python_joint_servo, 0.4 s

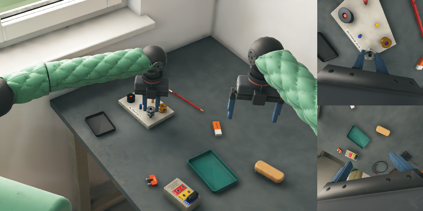R joints -8 121 19 110 121 -88 27, 616 -511 1125, 0 0 -100, 0 -100 0, 110. L joints 96 1 -96 65 98 -87 63, 877 -219 884, 0 0 -100, 0 -100 0, 29. Torso joints 511. Camera -441 -291 2103, 74 3 -68, 7 -100 4
right.servo_j([-0.136, 2.109, 0.327, 1.919, 2.120, -1.528, 0.465])
right.gripper.move(0.110)
left.servo_j([1.684, 0.018, -1.675, 1.128, 1.713, -1.517, 1.105])
left.gripper.move(0.029)
torso.move(0.511)

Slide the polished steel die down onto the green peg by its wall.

left.servo_j([1.674, 0.017, -1.686, 1.128, 1.708, -1.503, 1.105])
left.gripper.move(0.000)
